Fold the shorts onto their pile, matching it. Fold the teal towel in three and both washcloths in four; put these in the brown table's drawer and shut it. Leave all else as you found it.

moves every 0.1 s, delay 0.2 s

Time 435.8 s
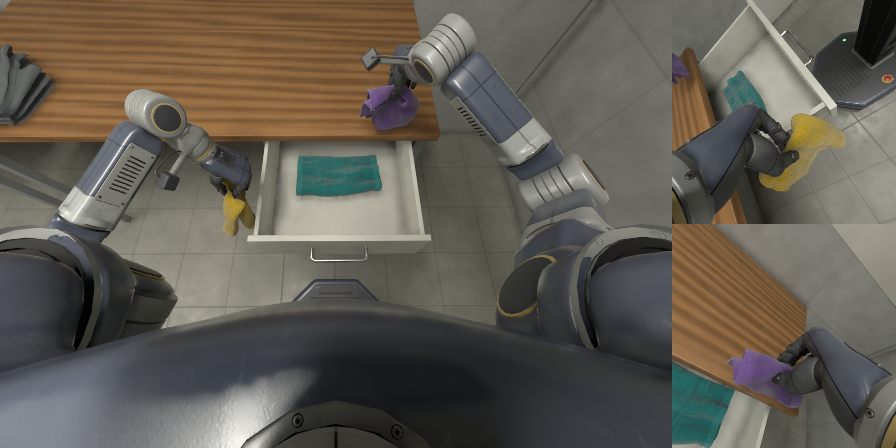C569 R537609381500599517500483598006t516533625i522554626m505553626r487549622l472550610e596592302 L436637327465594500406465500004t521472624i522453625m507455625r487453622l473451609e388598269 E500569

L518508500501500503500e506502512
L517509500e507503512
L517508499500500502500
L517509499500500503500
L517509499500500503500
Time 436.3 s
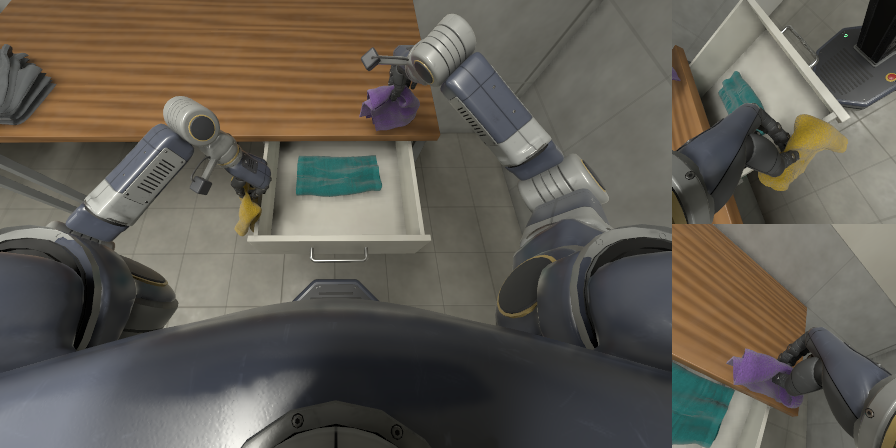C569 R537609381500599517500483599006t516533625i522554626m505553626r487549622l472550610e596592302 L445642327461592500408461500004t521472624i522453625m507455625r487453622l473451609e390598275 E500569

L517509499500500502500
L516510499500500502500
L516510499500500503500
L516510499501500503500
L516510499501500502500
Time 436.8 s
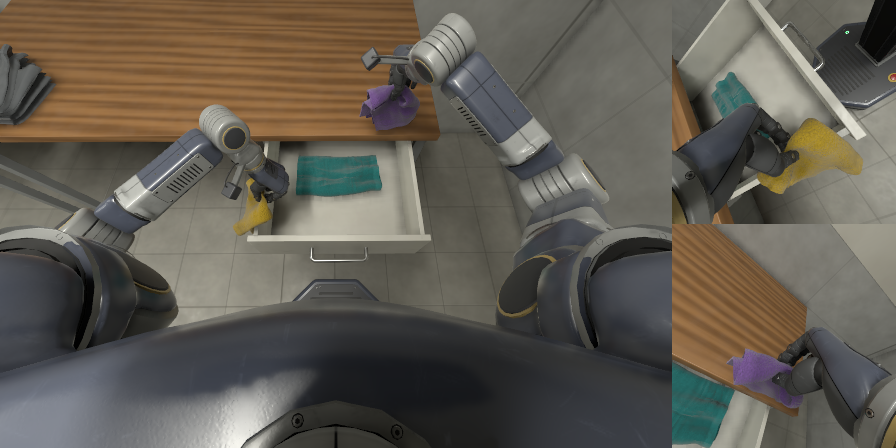C569 R537609381500599517500483598006t516533625i522554626m505553626r487549622l472550610e596592302 L454647327456590500410456500004t521472624i522453625m507455625r487453622l473451609e395601281 E500569

L516510499500500502500
L516510499500500502500
L516510499
L514510499500500501500
L511508499500500502500
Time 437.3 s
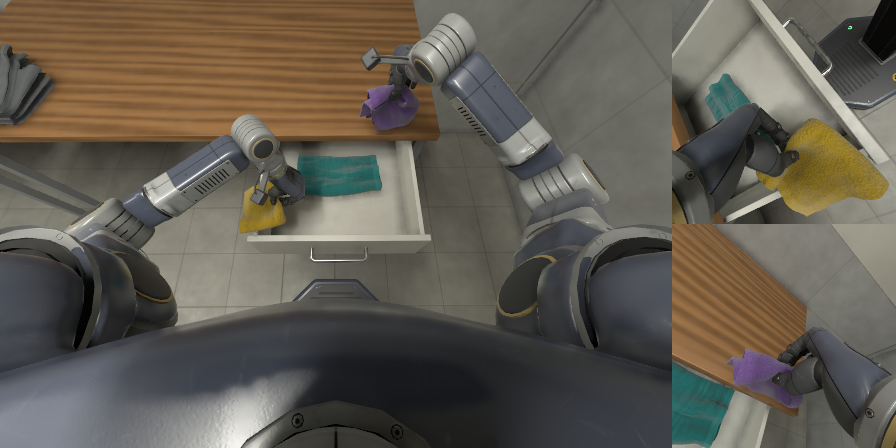C569 R537609381500599517500483599006t516533625i522554626m505553626r487549622l472550610e596592302 L463653327452588500412452500004t521472624i522453625m507455625r487453622l473451609e401603287 E500569

L509506499
L507504499
L503502499
hold
L500500499
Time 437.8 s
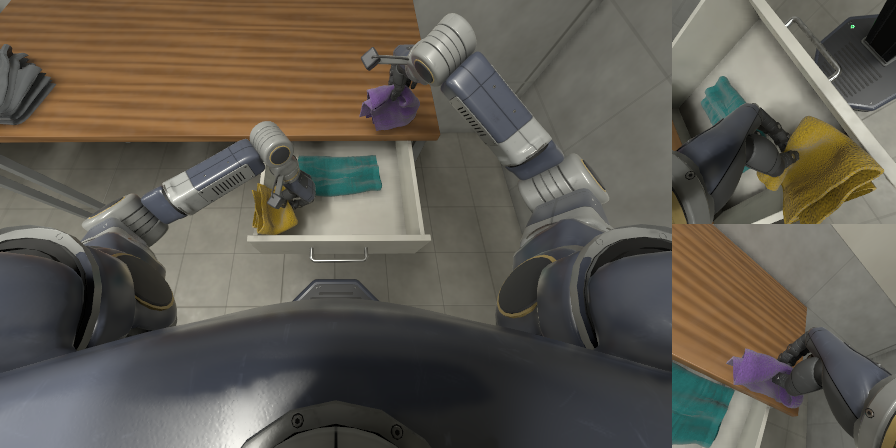C569 R537609381500599517500483599006t516533625i522554626m505553626r487549622l472550610e596592302 L468657327451587500413451500004t521472624i522453625m507455625r487453622l473451609e406605291 E500569

hold
hold
hold
L500499499500500501500
hold
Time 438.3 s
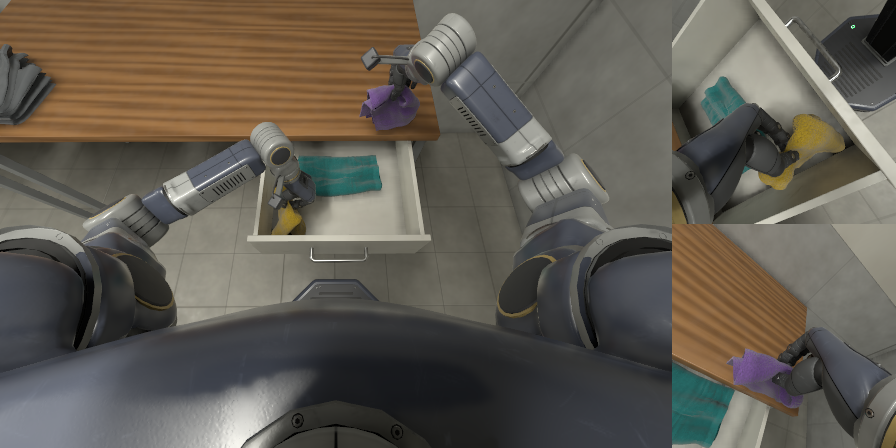C569 R537609381500599517500483599006t516533625i522554626m505553626r487549622l472550610e596592302 L469657327451587500413451500004t521472624i522453625m507455625r487453622l473451609e406605290 E500569

hold
hold
hold
hold
hold
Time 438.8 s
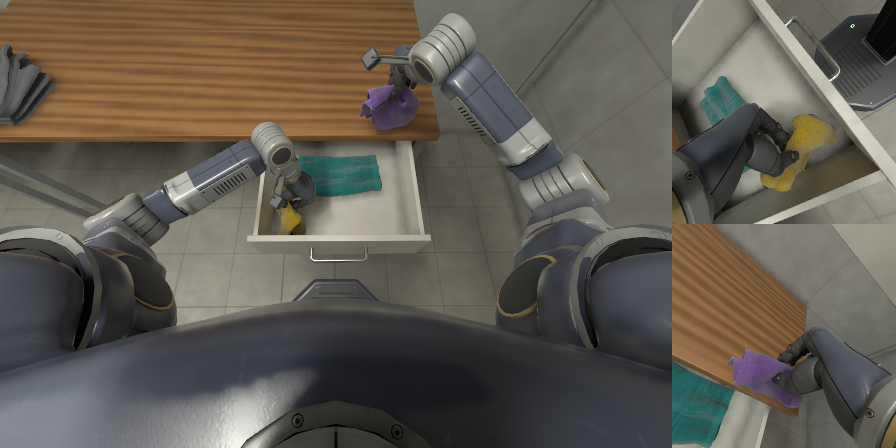C569 R537609381500599517500483599006t516533625i522554626m505553626r487549622l472550610e596592302 L469657327450587500413450500004t521472624i522453625m507455625r487453622l473451609e406605291 E500569

hold
hold
hold
hold
hold
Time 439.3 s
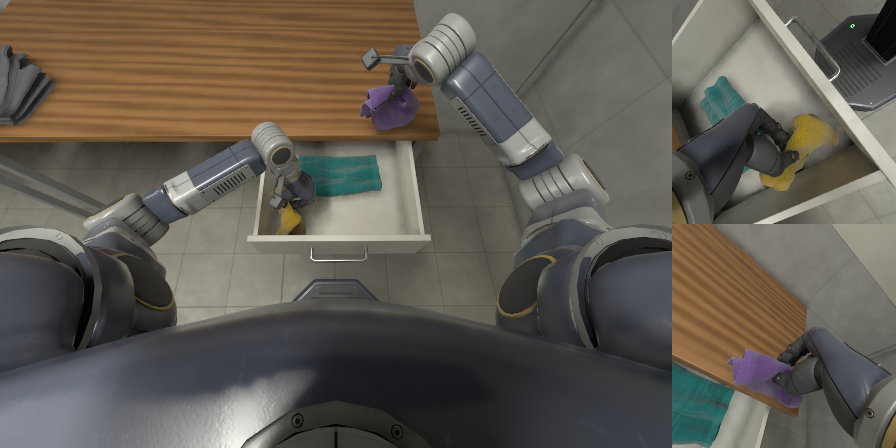C569 R537609381500599517500483599006t516533625i522554626m505553626r487549622l472550610e596592302 L469657327450587500413450500004t521472624i522453625m507455625r487453622l473451609e406605291 E500569

hold
hold
hold
hold
hold
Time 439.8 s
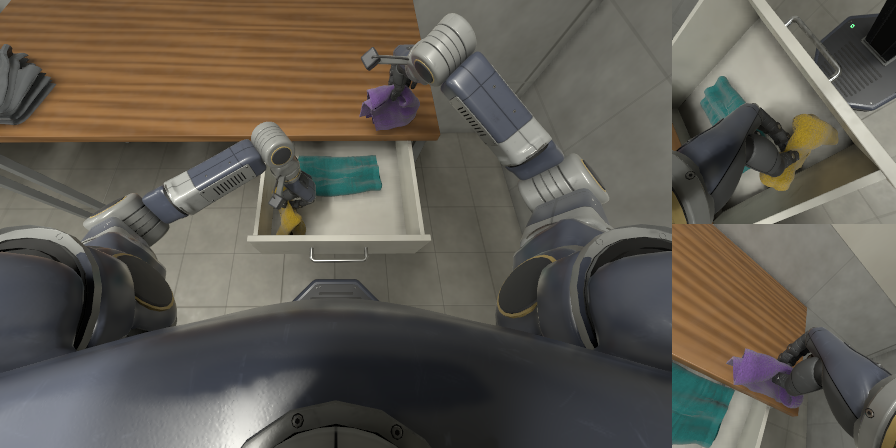C569 R537609381500599517500483599006t516533625i522554626m505553626r487549622l472550610e596592302 L469657327450587500413450500004t521472624i522453625m507455625r487453622l473451609e406605291 E500569

hold
hold
hold
L505500499
L511501499
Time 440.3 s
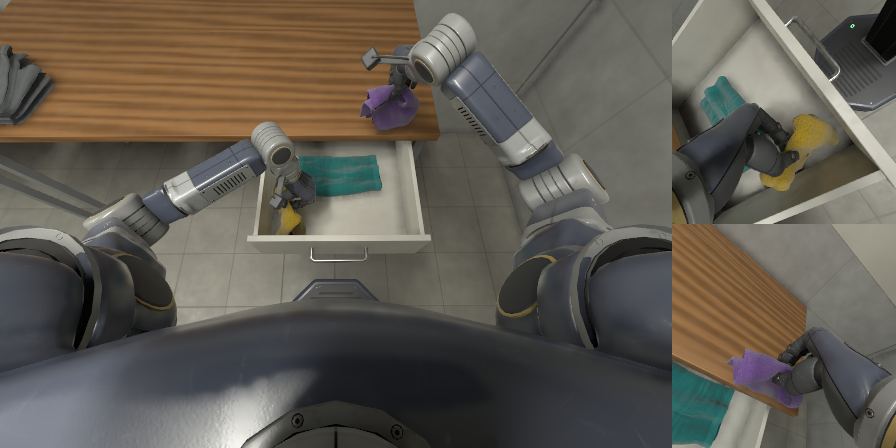C569 R537609381500599517500483599006t516533625i522554626m505553626r487549622l472550610e596592302 L469657327450587500413450500004t521472624i522453625m507455625r487453622l473451609e406605291 E500569

L516502499
L520502499
L522503499e514499513
L521504499
L520504499
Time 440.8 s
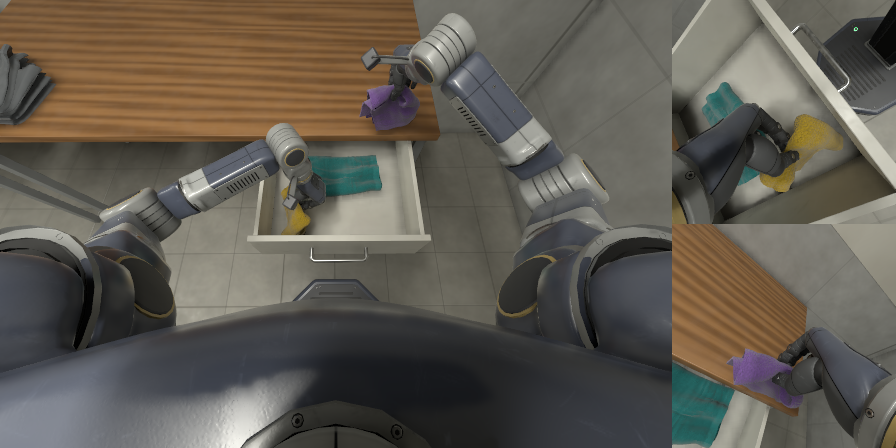C569 R537609381500599517500483599006t516533625i522554626m505553626r487549622l472550610e596592302 L477658327450587500413450500004t521472624i522453625m507455625r487453622l473451609e411605294 E500569

L520505499
L520506500
L520507500
L520508499
L519508499
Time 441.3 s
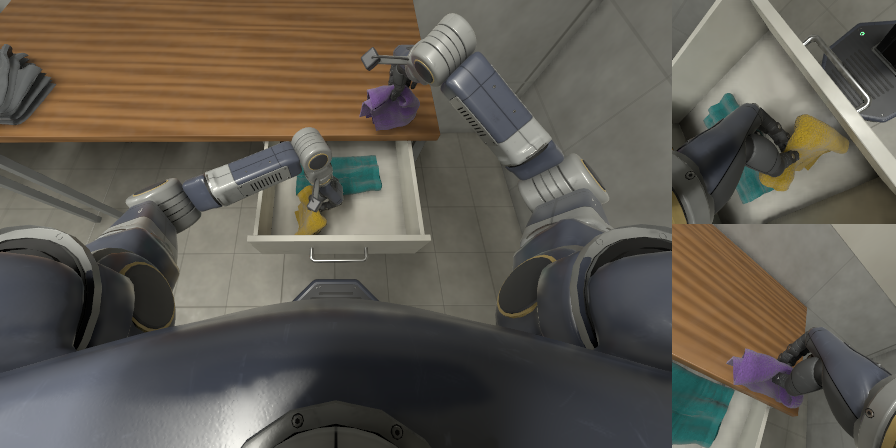C569 R537609381500599517500483599006t516533625i522554626m505553626r487549622l472550610e596592302 L488662327450587500413450500004t521472624i522453625m507455625r487453622l473451609e420606300 E500569

L519508499
L519509499
L519509499
L519509499500500499500
L519509499e515498505
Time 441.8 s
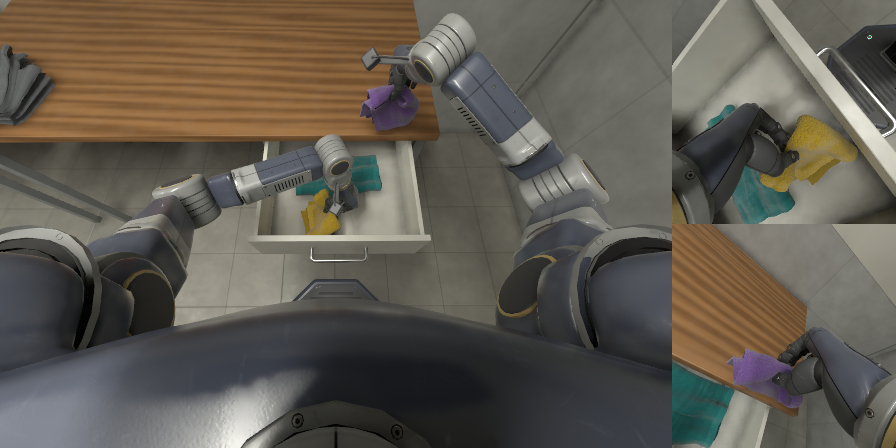C569 R537609381500599517500483599006t516533625i522554626m505553626r487549622l472550610e596592302 L499667327450586500414450500004t521472624i522453625m507455625r487453622l473451609e429607303 E500569

L519509499501500499500e516498505
L518509499501501499500e516499504
L518509499
L519508500500500499500
L520507499500500498500
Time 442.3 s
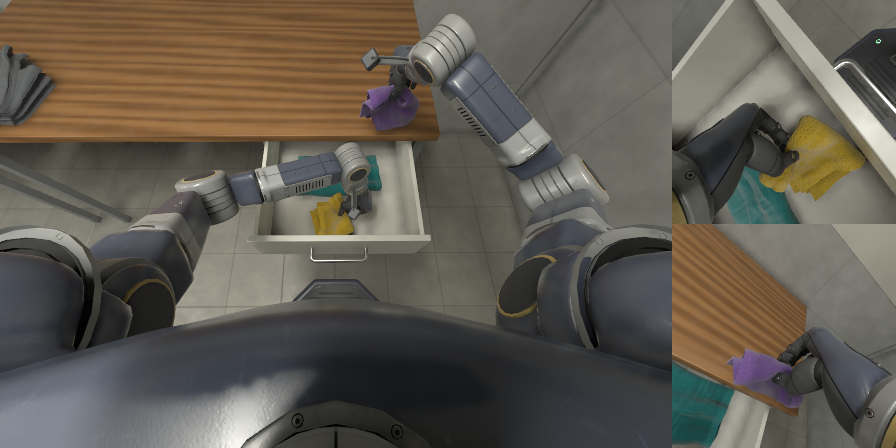C569 R537609381500599517500483598006t516533625i522554626m505553626r487549622l472550610e596592301 L510672327451587500413451500004t521472624i522453625m507455625r487453622l473451609e438607306 E500569

L519506499
L519506499500500498500
L520506499
L520505499501500498500
L520505500501500498500
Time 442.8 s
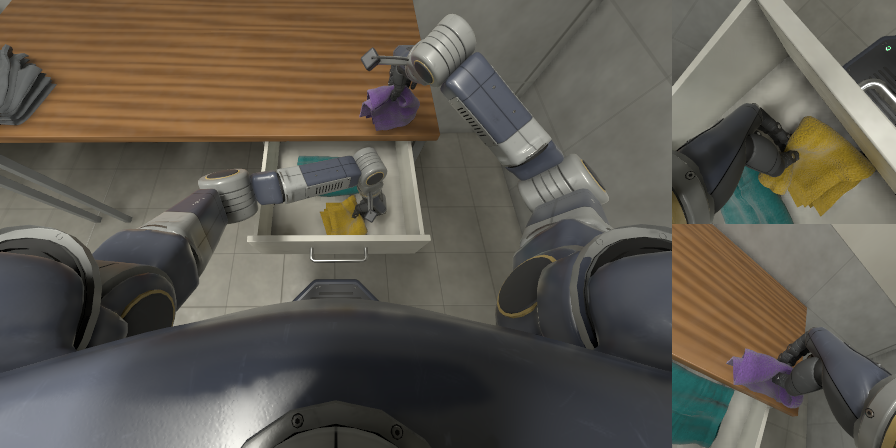C569 R537609381500599517500483599006t516533625i522554626m505553626r487549622l472550610e595592301 L521677327453588500412453501004t521472624i522453625m507455625r487453622l473451609e448607307 E500569

L519504500500500498500
L518503499500500497500
L515502499
L511501499500500498500
L508500499
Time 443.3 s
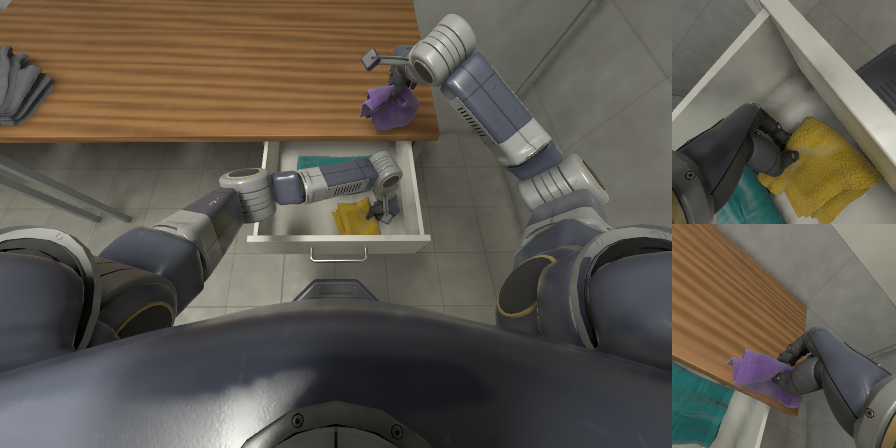C569 R537609381500599517500483599006t516533625i522554626m505553626r487549622l472550610e595592301 L532679327457590500410457500004t521472624i522453625m507455625r487453622l473451609e458606307 E500569

L504500499
hold
hold
hold
hold
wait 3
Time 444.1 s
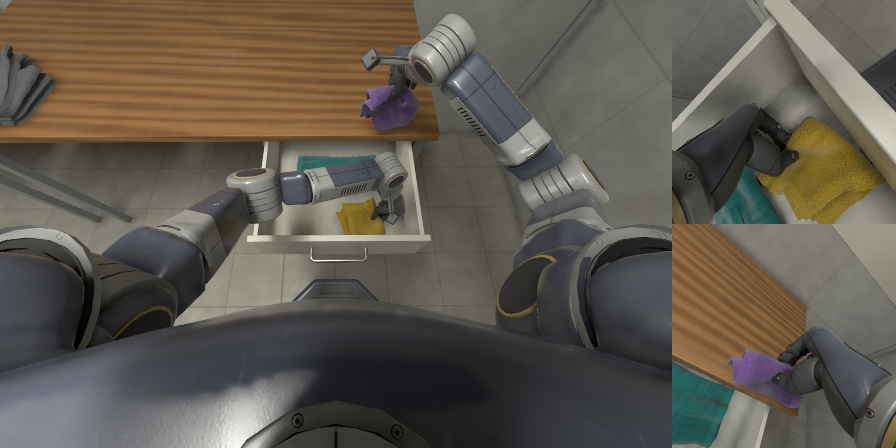C569 R537609381500599517500483599006t516533625i522554626m505553626r487549622l472550610e595592301 L535680327458591500409458500004t521472624i522452625m507455625r487453622l473451609e462605306 E500569

L499500501
L500500503500500499500
L501501504
L501503504501500499500
L501504503501500498500
L501504502500500497500
L499503502500500497500
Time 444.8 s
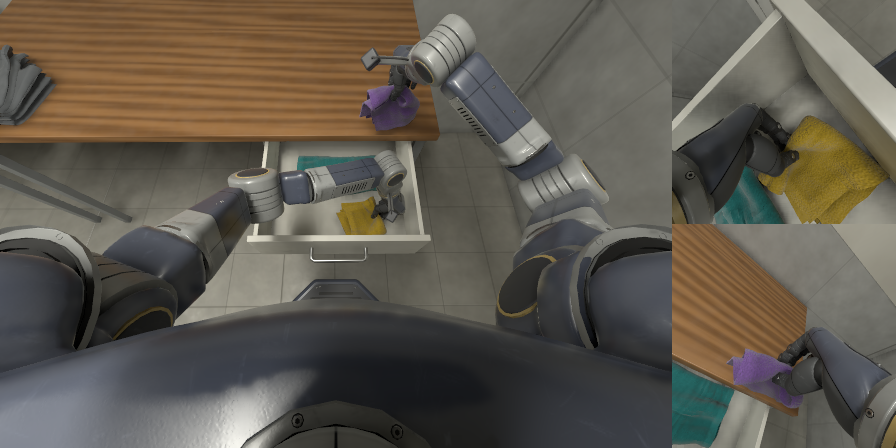C569 R537609381500599517500483599006t516533625i522554626m505553626r487549622l472550610e595592301 L536681329459591500409459500004t521472624i522452625m507455625r487453622l473451609e462605306 E500569

L499502501500500497500
hold
L499500499
hold
hold
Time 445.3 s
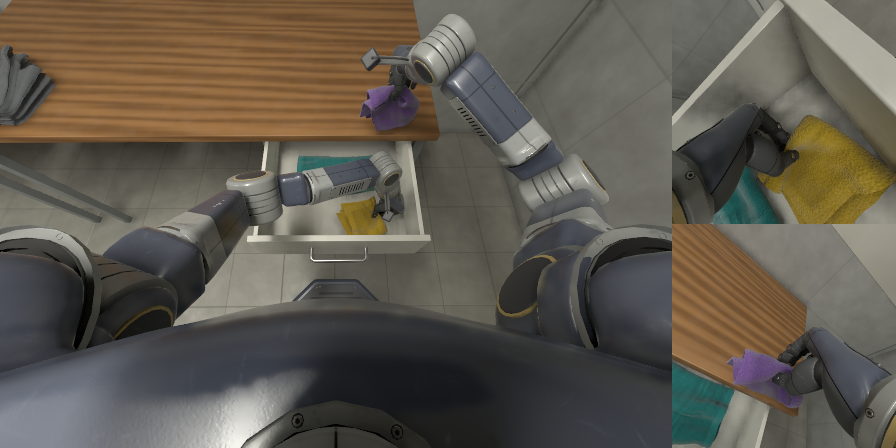C569 R537609381500599517500483598006t516533625i522554626m505553626r487549622l472550610e595592301 L536683330463593500407463500004t521472624i522452625m507455625r487453622l473451609e461606306 E500569

L499500499500500499500t498472490i498513494m498505497r500497500l499497501
L499500499500500498500t496490497i500494501m497490501r499486502l496487503e497499502
L499499499500500498500t495512501i501472502m499470503r499468502l497470502
L499499500500500498500t495521500i501465500m499464501r500468501l501467499
L499499499500500498500t495526501i501469499m498472499r501479499
L499499499500500498500t497519499i500482498m498488498r501492498l502488498
L499501499500500498500t499505500i501487499m499489498r501494498l501495499
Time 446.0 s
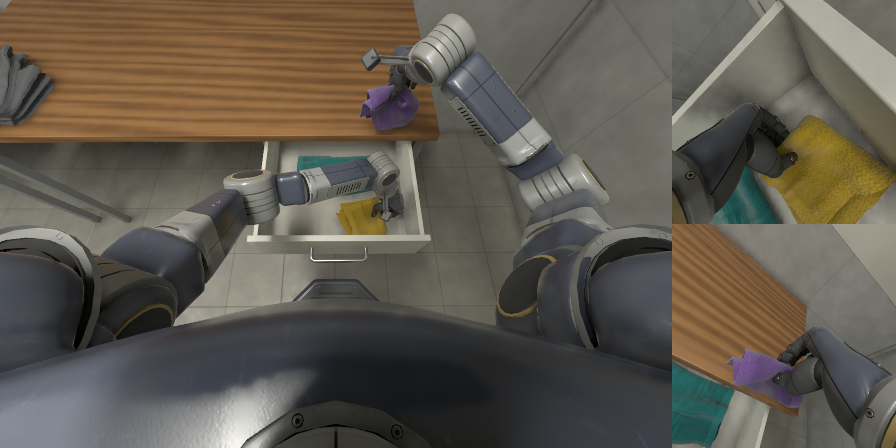C569 R537609381500599517500483599006t516533625i522554626m505553626r487549622l472550610e595592301 L537683330465594500406465500033t517479624i521431627m505430627r486426624l469425612e460606306 E500569

L500501499500500498500i501489499m500491499
L500501499500500498500t501496500i501489499l501498499
L499501499501500498500l500497499
L499502498501500498500i500493500
L499502498500500499500
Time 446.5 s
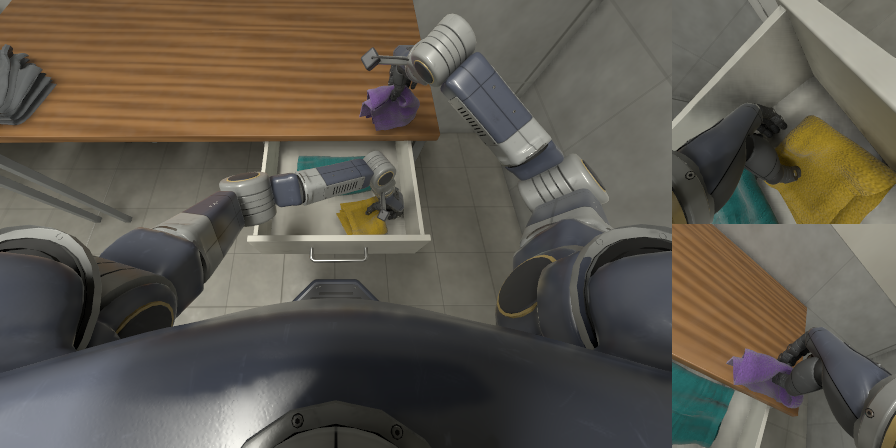C569 R537609381500598517500483598006t516533625i522554626m505553626r487549622l472550610e596592302 L537682330470595499405470500065t514493624i521414625m504412624r488414622l473415610e458607306 E500569

L499501498500500499500i500496500m500499500
L499501499500500498500m500500501
L500501499i500497500m500503500l499497499
L500501499500500499500i500499501m500504501
L499501499500500498500i500500501
